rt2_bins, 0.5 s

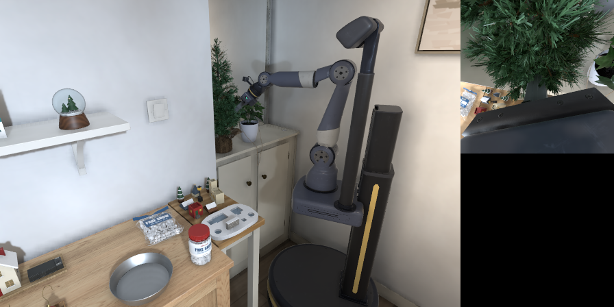R 516 -25 348, 71 1 -70, 1 -100 -1, 0. Base. Camera -36 1227 648, 40 -84 -37, -91 -42 -2

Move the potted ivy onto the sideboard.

0 129 118 128 128 128 139 254 128 128 128
